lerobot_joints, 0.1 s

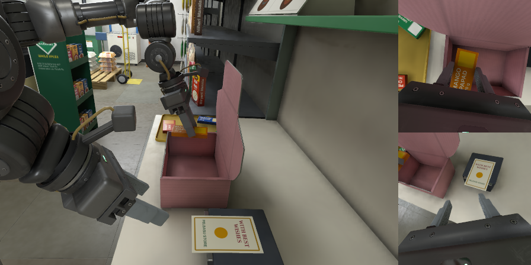R joints 115 25 -126 130 -33 -34 -37, 514 -78 146, 53 43 -73, 63 -78 0, 63. L joints 103 38 -102 121 -79 -18 -5, 541 249 124, 41 3 -91, 5 -100 -1, 49. Torso joints 734. Base. Camera 603 -347 405, -6 89 -44, 99 10 6
{"right_j1.pos": 115.2, "right_j2.pos": 25.1, "right_j3.pos": -125.7, "right_j4.pos": 130.2, "right_j5.pos": -33.0, "right_j6.pos": -33.7, "right_j7.pos": -37.2, "right_grip.pos": 58, "left_j1.pos": 102.8, "left_j2.pos": 37.6, "left_j3.pos": -102.3, "left_j4.pos": 120.6, "left_j5.pos": -79.3, "left_j6.pos": -17.6, "left_j7.pos": -5.1, "left_grip.pos": 44, "t1.pos": 733.7, "forward.pos": 0.0, "left.pos": 0.0, "turn_left.pos": 0.0}

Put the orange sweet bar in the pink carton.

{"right_j1.pos": 115.3, "right_j2.pos": 25.1, "right_j3.pos": -125.7, "right_j4.pos": 130.3, "right_j5.pos": -33.0, "right_j6.pos": -33.7, "right_j7.pos": -37.1, "right_grip.pos": 58, "left_j1.pos": 107.7, "left_j2.pos": 27.7, "left_j3.pos": -110.4, "left_j4.pos": 116.7, "left_j5.pos": -74.3, "left_j6.pos": -15.3, "left_j7.pos": 4.4, "left_grip.pos": 42, "t1.pos": 732.9, "forward.pos": -0.1, "left.pos": 0.0, "turn_left.pos": 0.0}
